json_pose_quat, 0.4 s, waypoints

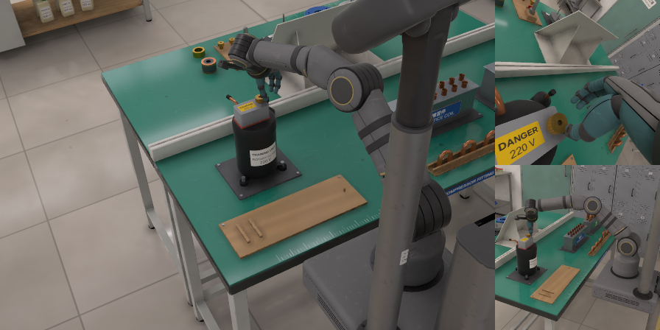R 624 16 242, 0 0 -100, 50 -87 0, 33, tips 8 19 104, 20 65 106, 6 65 106. Base. Camera -507 585 1099, 69 -30 -66, -45 -89 -7
{"arm": {"position": [0.624, 0.016, 0.242], "rotation": [0.002, 0.967, 0.256, -0.001], "gripper": 0.033, "thumb": [0.008, 0.019, 0.104], "index": [0.020, 0.065, 0.106], "middle": [0.006, 0.065, 0.106]}, "base": [0.000, 0.000, 0.000]}

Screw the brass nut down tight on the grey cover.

{"arm": {"position": [0.624, 0.043, 0.241], "rotation": [0.001, 0.967, 0.257, -0.001], "gripper": 0.042, "thumb": [0.015, 0.010, 0.105]}, "base": [0.000, 0.000, 0.001]}
